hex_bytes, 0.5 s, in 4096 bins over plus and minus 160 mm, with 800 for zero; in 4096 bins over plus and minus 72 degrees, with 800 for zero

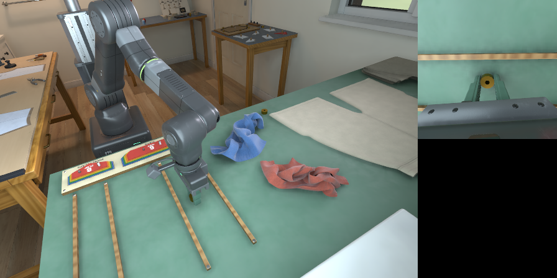R -81 510 396, -1 100 0, -52 0 86, 25. Base. Camera 1302, -5 61 79, 100 8 0

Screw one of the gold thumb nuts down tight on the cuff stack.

8049835457FA7FC814D96800800800
